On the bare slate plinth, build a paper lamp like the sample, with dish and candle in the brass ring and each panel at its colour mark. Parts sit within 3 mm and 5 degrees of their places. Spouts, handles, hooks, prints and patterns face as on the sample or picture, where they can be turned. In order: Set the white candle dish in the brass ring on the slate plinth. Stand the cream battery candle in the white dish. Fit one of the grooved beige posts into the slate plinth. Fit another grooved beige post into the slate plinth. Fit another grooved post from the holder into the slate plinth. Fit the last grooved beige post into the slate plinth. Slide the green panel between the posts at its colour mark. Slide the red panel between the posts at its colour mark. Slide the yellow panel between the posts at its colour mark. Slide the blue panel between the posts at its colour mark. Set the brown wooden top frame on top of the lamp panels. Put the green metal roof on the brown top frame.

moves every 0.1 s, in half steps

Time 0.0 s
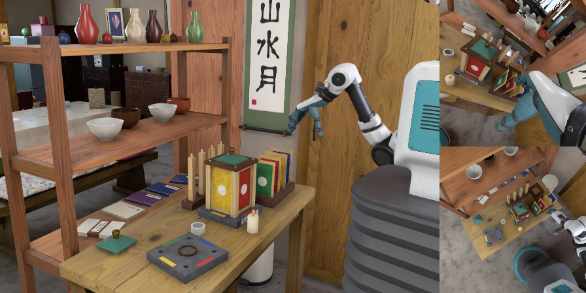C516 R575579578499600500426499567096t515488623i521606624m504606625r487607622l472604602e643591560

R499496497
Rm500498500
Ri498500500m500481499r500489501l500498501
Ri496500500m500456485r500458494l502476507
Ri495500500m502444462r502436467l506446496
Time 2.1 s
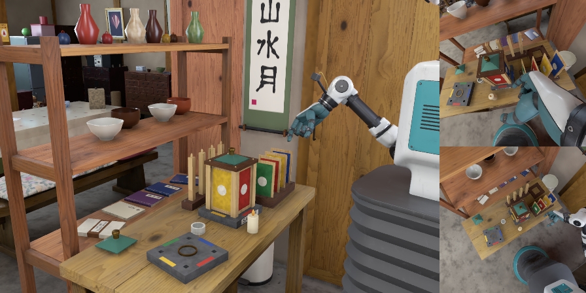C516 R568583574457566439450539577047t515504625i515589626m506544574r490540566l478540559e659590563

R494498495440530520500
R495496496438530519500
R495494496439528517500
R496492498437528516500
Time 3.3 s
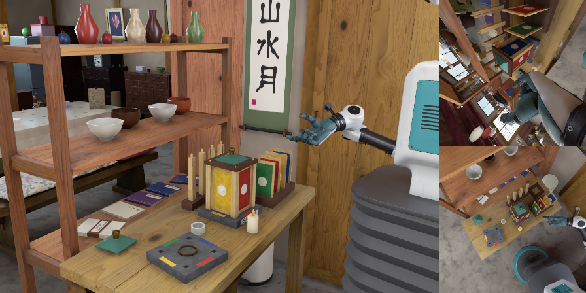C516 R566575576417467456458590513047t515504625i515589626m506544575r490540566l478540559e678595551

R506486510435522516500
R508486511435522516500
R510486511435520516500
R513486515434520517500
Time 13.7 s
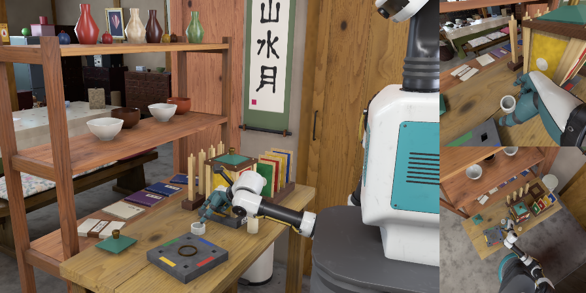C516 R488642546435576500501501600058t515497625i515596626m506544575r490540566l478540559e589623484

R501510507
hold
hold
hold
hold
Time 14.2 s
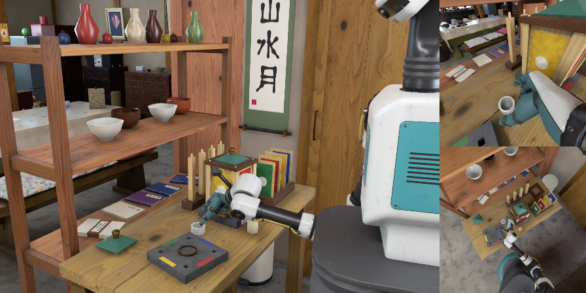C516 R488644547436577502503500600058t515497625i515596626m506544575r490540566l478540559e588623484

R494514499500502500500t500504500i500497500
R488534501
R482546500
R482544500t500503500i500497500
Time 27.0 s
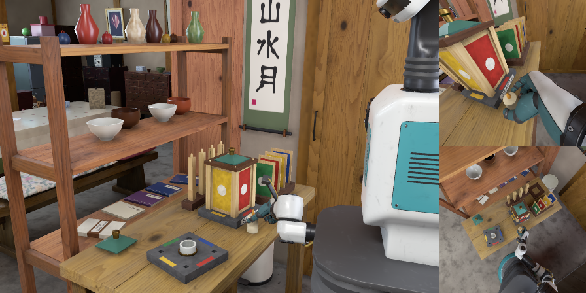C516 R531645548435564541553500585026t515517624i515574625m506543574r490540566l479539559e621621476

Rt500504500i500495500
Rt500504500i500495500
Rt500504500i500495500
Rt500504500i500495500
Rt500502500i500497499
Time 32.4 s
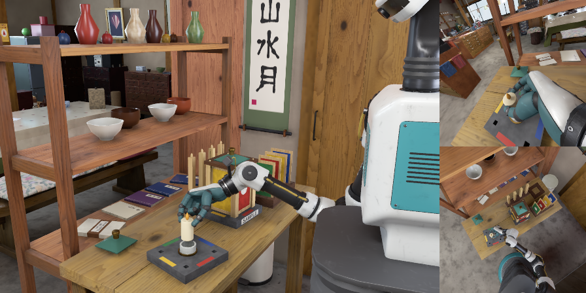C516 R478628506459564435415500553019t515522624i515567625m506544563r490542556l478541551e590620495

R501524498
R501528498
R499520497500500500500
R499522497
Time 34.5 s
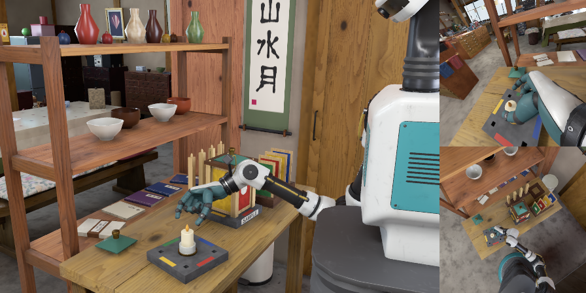C516 R479625509458565437417500556037t515511624i515582625m506543570r490540561l478540555e591619497

R524418576510530494500r500500502l501499504
R526430590511534492500r500500502l500500502
R529436593510536489500r500500502
R528438595510538489500r500500502l500500501
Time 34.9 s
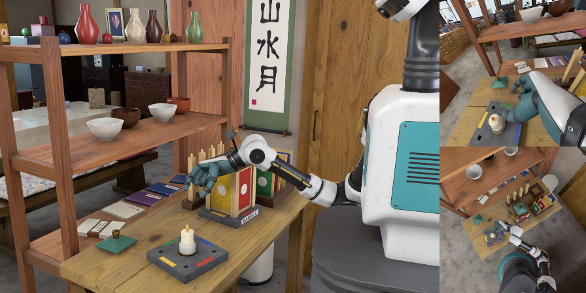C516 R483611526449571451431500572036t515512624i515582625m506544574r490540564l478539559e594613510

R526440594510538487500r500500502
R526440594510538487500
R526440594509538486500
R526442594506538487500
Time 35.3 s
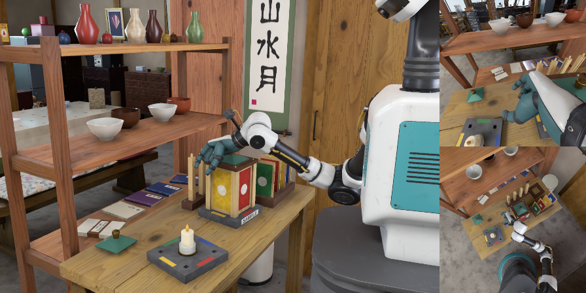C516 R488600546446578470452500588036t515512624i515582625m506544574r490540566l478539560e594604522

R526442594506538487500
R525442596507538486500
R523444595504538486500
R523452595503538488500
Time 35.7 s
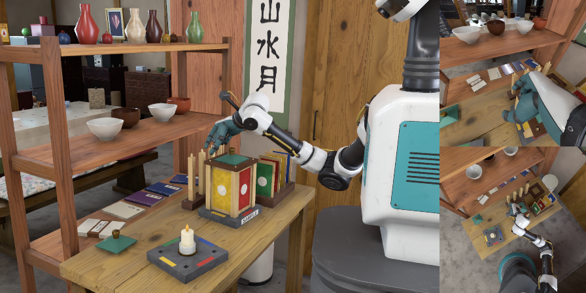C516 R493590566447584486476501597036t515512624i515582625m506544574r490540566l478539560e588596529

R523462597502540490500
R521474596502540492500
R519486595501542494500
R519500595502542496500
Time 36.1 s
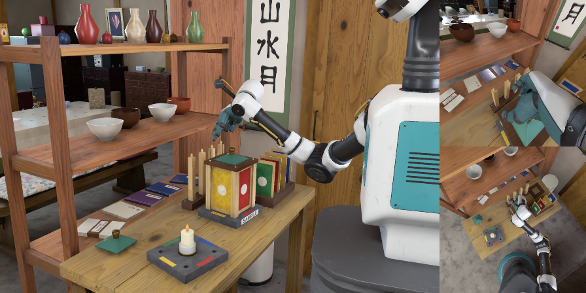C516 R497584586450587501503501600036t515512624i515582625m506544574r490540566l478539560e578592531

R515512594502542501500
R513528590502540505500
R511538589503540508500
R509552584505538509500
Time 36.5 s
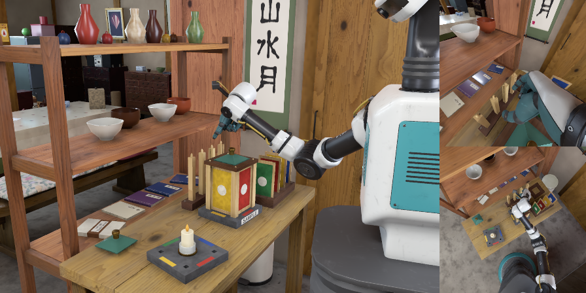C516 R500589606451586514530501595036t515512624i515582625m506544574r490540566l478539560e571589530

R507558579506536510500
R504558562508530511500
R502550547508524511500
R501534529506516507500
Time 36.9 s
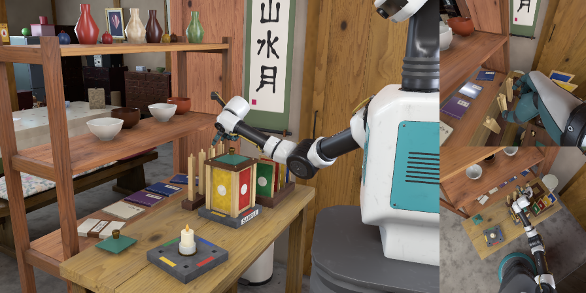C516 R501600620450582528549500587036t515512624i515582625m506544574r490540566l478539560e565588528

R501520516505510504500
R500508504
hold
hold
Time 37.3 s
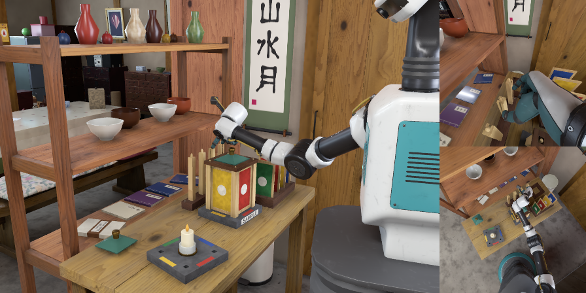C516 R501603623450580532553500585036t515512624i515582625m506544574r490540566l478539560e564588528

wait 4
R504494497
hold
hold
hold
R492510503499500502500t500505500i500495500
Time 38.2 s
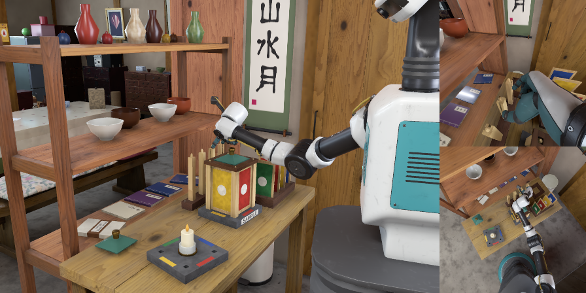C516 R501603623450580532553500585036t515512624i515582625m506544574r490540566l478539560e564588528

R482526509
R475538515i500495500
R476536513t500504500i500495500
R482526509t500504500i500495500
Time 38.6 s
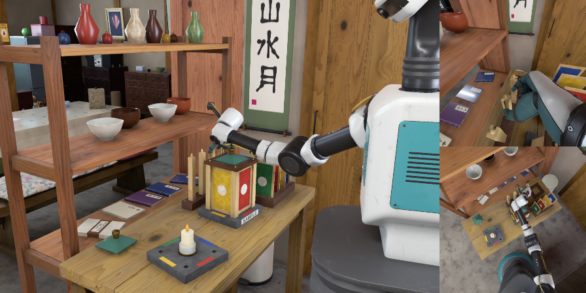C516 R497610626449580531553501585029t515516624i515577625m506544574r490540566l478539560e558585526

R489514504i500495500
R496504498t500504500i500495500
Rt500504500i500495500
Rt500504500i500495500
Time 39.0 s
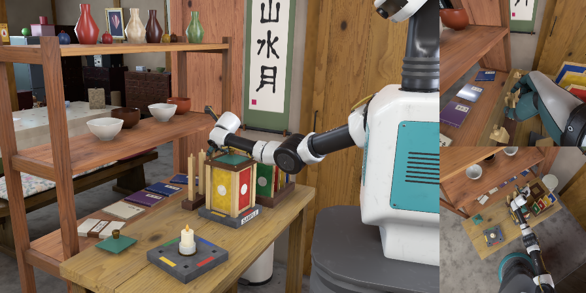C516 R495613627449580532553501585021t515521624i515571625m506544574r490540566l478539560e556583526

Rt500504500i500495500
Rt500504500i500495500
Rt500505500i500495500
Rt500505500i500495500
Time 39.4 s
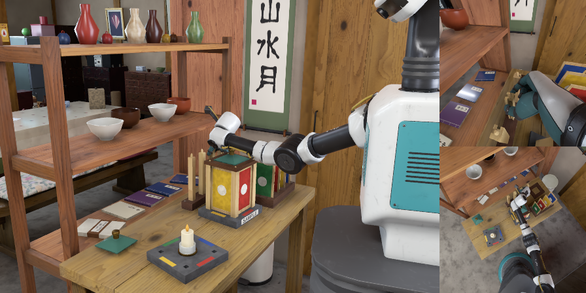C516 R495613627449580532553500585014t515526624i515565625m506544574r490540566l478539560e556583526

Rt500505500i500495500
Rt500505500i500495500
Rt500505500i501495500
Rt500504499i501495499
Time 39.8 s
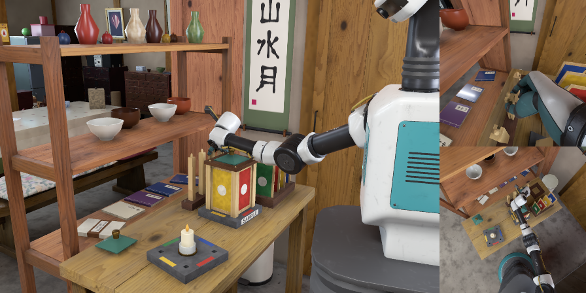C516 R495612627449580532553500585008t515529625i515561626m506544574r490540566l478539560e556583526

Rt501510497i502489496m500500498r500501498l501500498
Rt502516494i503484493m500500497r500500497
Rt502517494i503484493l501500497
Rt502519494i503483494m500500497r500500497
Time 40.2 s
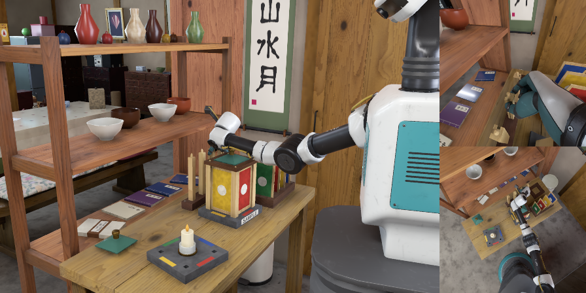C516 R495613627449580532553500585006t515531624i517560625m506544571r490540564l479539558e556583526

Ri502483494m500500497r500500497l501500497
Rt502517495m500500497
Rm500500497r500500497l500500498
R502492496m500500497l500500498
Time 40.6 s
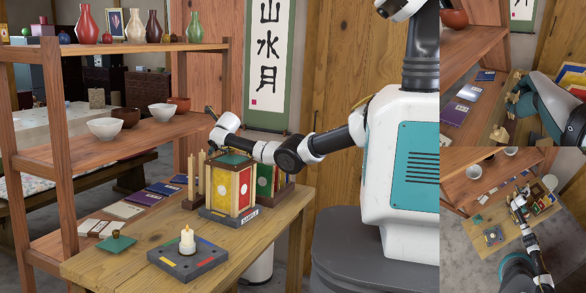C516 R495613627449580532553500585006t515531624i516560625m507544568r490540560l479539555e556583526

R504474497
R503448499m500500497r500501497l500501498
R503416499
R502396496
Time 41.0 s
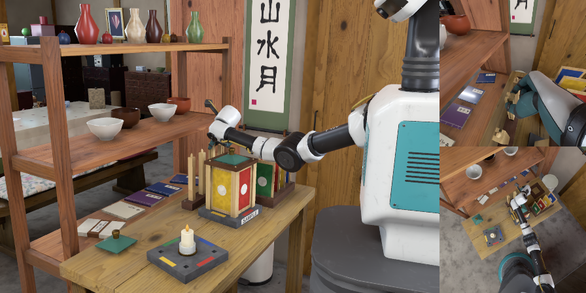C516 R495605627449580532553500585006t515531624i516560625m507544565r490541557l479540552e556581527

R503384495m500501498r499501499l500501499
R503380495
R501378494
R500378491r500502499l500501499
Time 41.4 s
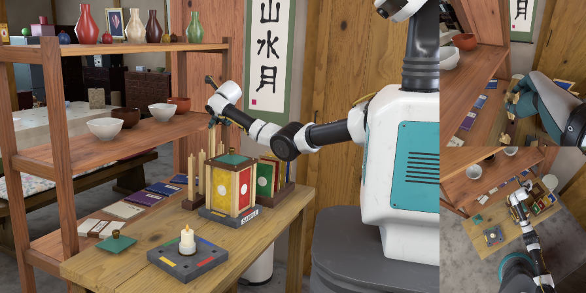C516 R495582627449580532553500585006t515531624i516560625m507545563r490541557l478541552e553573530

R494382480500496500500
R487390463500492500500
R476406438500486500500
R469428417500480500500
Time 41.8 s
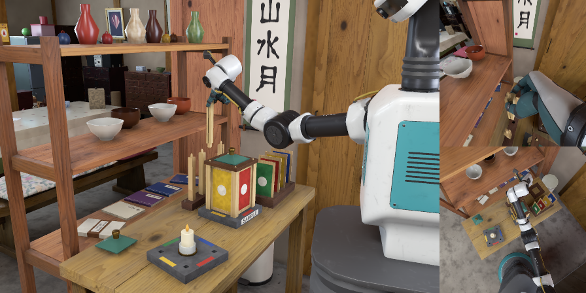C516 R492561620447580529549501587006t515531624i516560625m507545563r490543556l478542551e548565529

R462456402500474500500
R459476396500472500500
R456492393500472500500
R457496391500472500500
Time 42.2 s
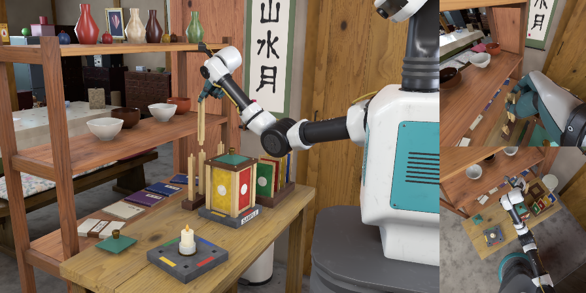C516 R484556601443580520533500594006t515531624i516560625m507545563r490543556l478542551e545572525

R457496391500472500500
R455496390500472500500
R454498392500472500500
R456498393499472502500
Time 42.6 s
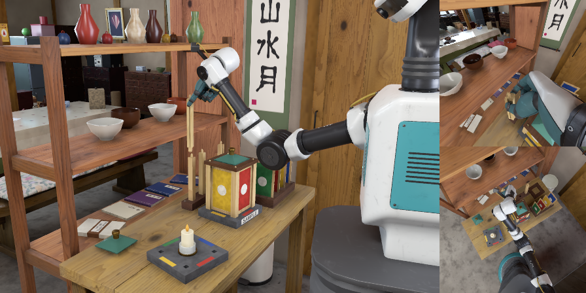C516 R475556579441580509515500599006t515531624i516560625m507545563r490543556l478542551e541578516

R456502393499472502500
R458510394498472499500
R460530402498474499500
R464552412500476500500
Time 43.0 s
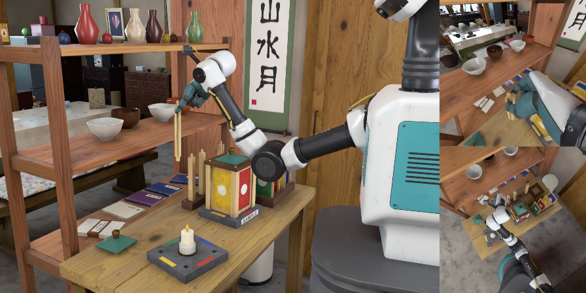C516 R467558559440580498497500600006t515531624i516560625m507545563r490543556l478542551e537584505

R474580434500482500500
R483596457500488500500
R493608477
R497612488
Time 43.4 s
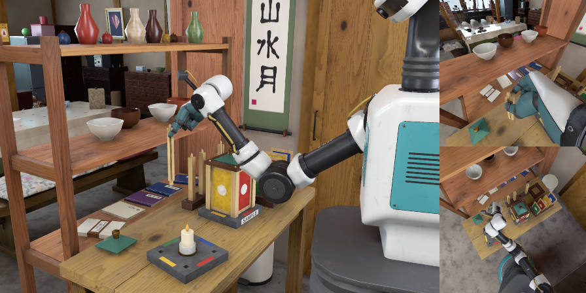C516 R463574549440580492488500599006t515531624i516560625m507545563r490543556l478542551e542596497

R500612496
R501608498
R502592496
R502570496
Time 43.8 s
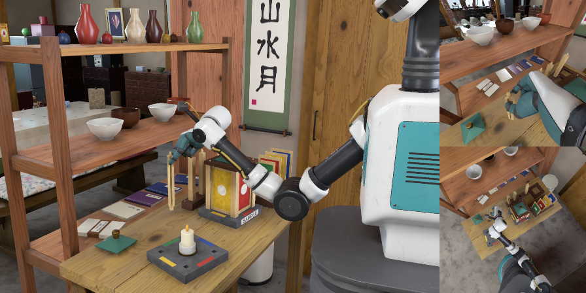C516 R462596549440580492488501599006t515531624i516560625m507545563r490543556l478542551e551606493

R502546496
R501526498
R501510498
hold
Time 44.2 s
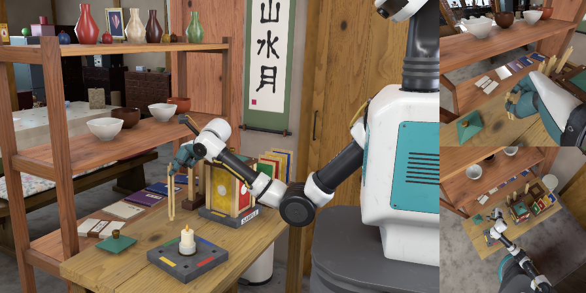C516 R462606549440580492488501599006t515531624i516560625m507545563r490543556l478542551e554609492

hold
hold
B498498502
B496494506
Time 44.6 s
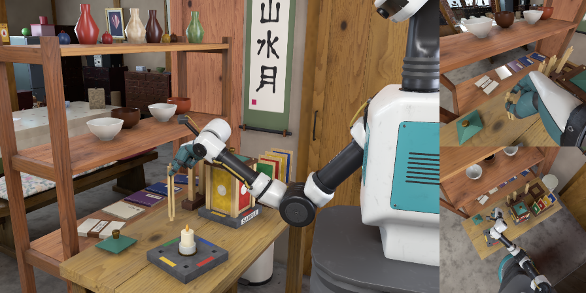C516 R462606548440580492487501599006t515531624i516560625m507545563r490543556l478542551e555609492

Rt504517495 B492488510
B489483514
B485478518
B483474522
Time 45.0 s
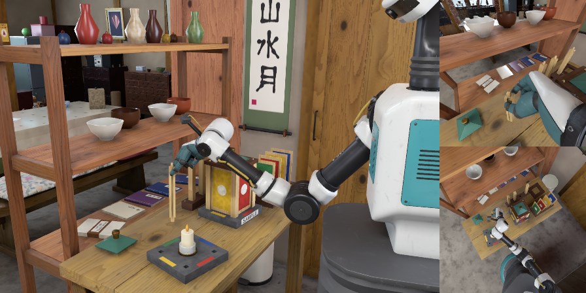C516 R464606549441580489483501599006t517531624i516560625m507545563r490543556l478542551e558609496

Rt501517495 B480470525
B478467527
B476464530
B475461533
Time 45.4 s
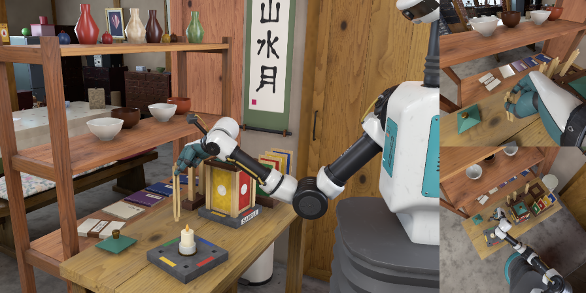C516 R467606549442580485475501597006t517531624i516560625m507545563r490543556l478542551e565609504

B474459534
B473457535
B472457536
B472457537
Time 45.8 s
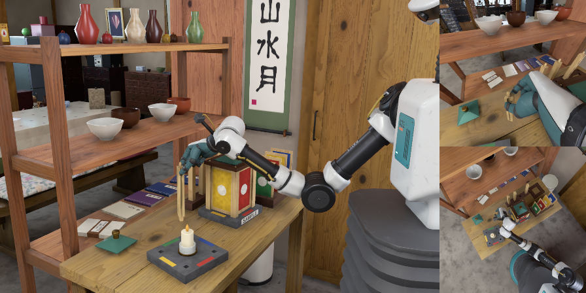C516 R471606550444580479465501594006t517531624i516560625m507545563r490543556l478542551e572608514

B472457536
B473458535
Rt500517495 B473459534
B475462532
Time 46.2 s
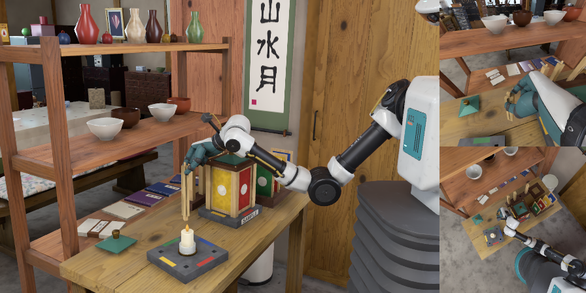C516 R474606551446580473456501590006t516531624i516560625m507545563r490543556l478542551e579608525

B477465529
B480468526
B482472524
B484476520
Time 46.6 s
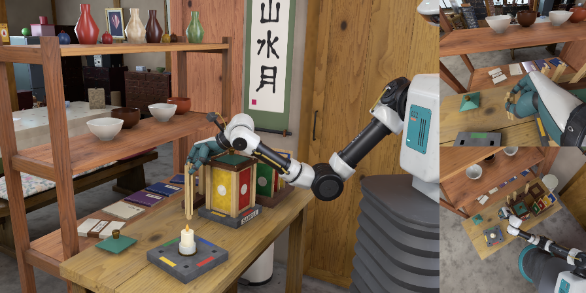C516 R477605551448580470450501587006t516531624i516560625m507545563r490543556l478542551e583608535

B487481517
B490485512
B493490509
B496495504
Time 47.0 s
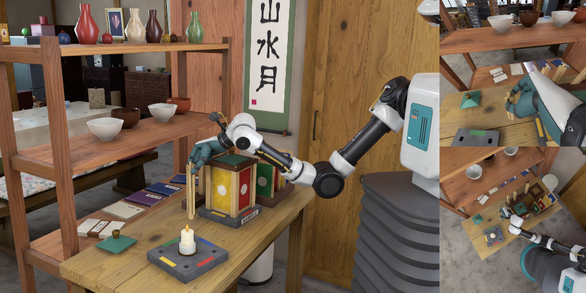C516 R478605552449580467447501585006t515531624i516560625m507545563r490543556l478542551e585608539

hold
hold
hold
hold
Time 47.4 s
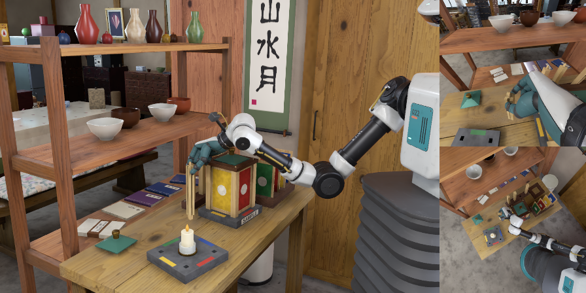C516 R478606551449580468447501585006t515531624i516560625m507545563r490543556l478542551e585608539

hold
hold
hold
hold
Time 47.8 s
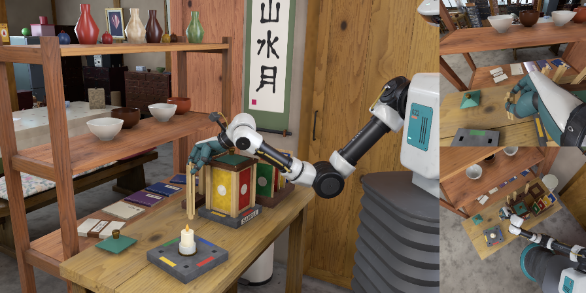C516 R478606552449580467447501585006t515531624i516560625m507545563r490543556l478542551e585609540

R501490479500496500500
R502484459500490500500
R502476435502484501500
R501476419502480501500
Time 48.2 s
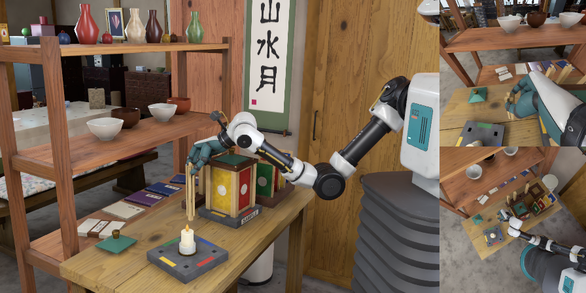C516 R478603543452580464441500581006t515531624i516560625m507545563r490543556l478542551e584608535

R500478407502478501500
R500484407502476501500
R502500426502482501500
R502514450500488500500
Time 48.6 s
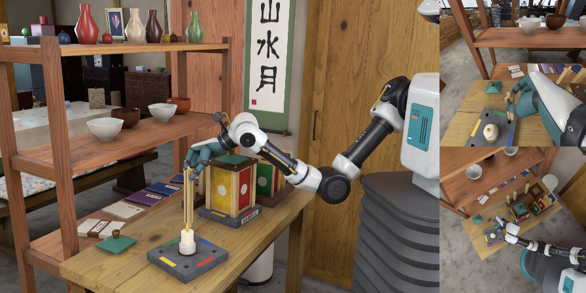C516 R478602527457580459430499572006t515531624i516560625m507545563r490543556l478542551e584607524

R503520475500494500500
R502516490
hold
hold
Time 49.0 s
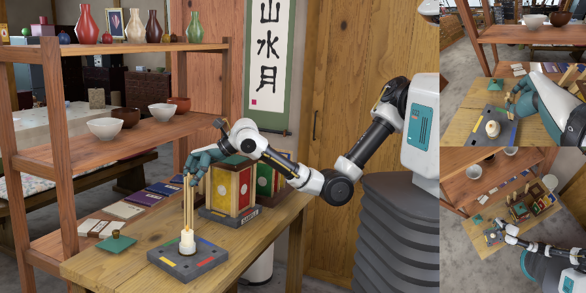C516 R478605525457580458429499570006t515531624i516560625m507545563r490543556l478542551e586608522

hold
hold
hold
R503508499
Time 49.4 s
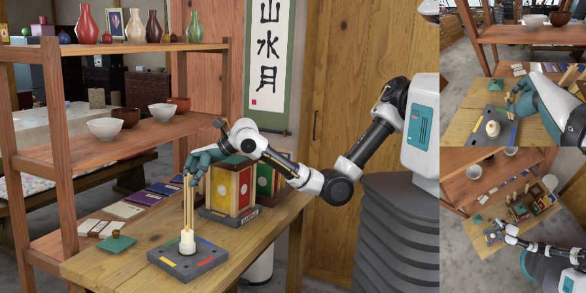C516 R478605525457580458429499570006t515531624i516560625m507545563r490543556l478542551e586608522

R505518498
R505524498
R504518497
R503510499
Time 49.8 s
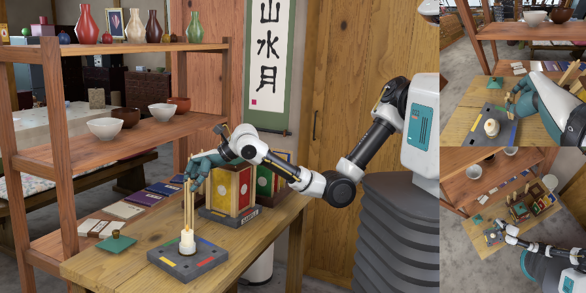C516 R478610525457580458429499571006t516531624i516560625m507545563r490543556l478542551e588609522

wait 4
Rt501509498i501491498
R502502496t499500500i500499500
R502500496t500498500i500502500
R502498496t500496500i500504500
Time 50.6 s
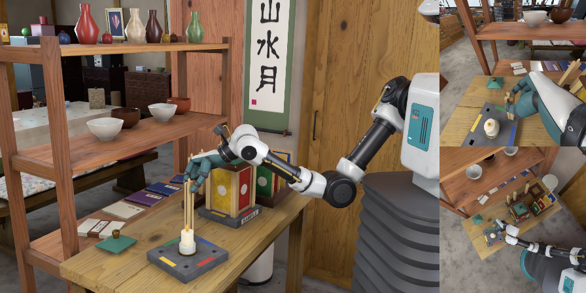C516 R478610525457580458429499571009t516529625i516561626m507545563r490543556l478542551e588609523

R503486499t500495500i500507500m500500502r500499502l500499501
R503474499i499507500m500497504r500497503l501497503
R502462501t499499500i499504500m500500505r500499505l500499504
R500462500498500499500m500500506r500499503l501499503
